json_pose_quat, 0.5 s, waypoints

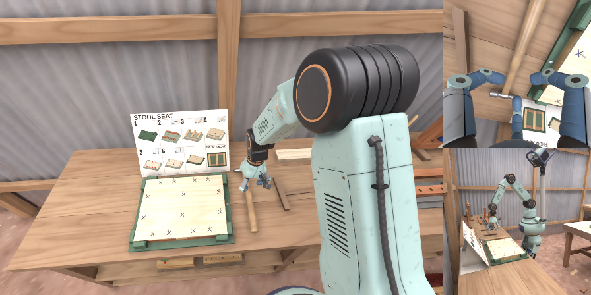R 446 54 894, 0 0 -100, 21 98 0, 46, tips 0 -31 133, 27 15 132, -27 15 132. Base. Head -5 48. Camera 48 203 1564, 67 -6 -74, -9 -100 0
{"arm": {"position": [0.446, 0.054, 0.894], "rotation": [0.001, -0.106, -0.994, -0.001], "gripper": 0.046, "thumb": [0.000, -0.031, 0.133], "index": [0.027, 0.015, 0.132], "middle": [-0.027, 0.015, 0.132]}, "base": [0.000, 0.000, 0.000], "head": [-0.086, 0.839]}

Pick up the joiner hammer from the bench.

{"arm": {"position": [0.439, 0.067, 0.889], "rotation": [0.001, -0.009, -1.000, 0.001], "index": [0.027, 0.016, 0.133], "middle": [-0.027, 0.015, 0.133]}}
